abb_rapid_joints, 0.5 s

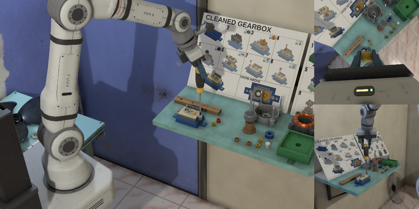R joints 14 9 110 -8 41 21, 561 -143 224, 32 -18 -93, -49 -87 0, 31. Torso joints 464. Camera -559 -1036 1108, 58 58 -58, 68 -73 -5
MoveAbsJ [13.6,8.7,109.6,-8.4,41.1,21.0], vmax, fine, tool0;
g_MoveTo 31.0;
Set_torso [464.3];

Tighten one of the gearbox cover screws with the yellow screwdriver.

MoveAbsJ [10.1,10.8,106.9,-19.1,47.7,53.1], vmax, fine, tool0;
g_MoveTo 21.8;
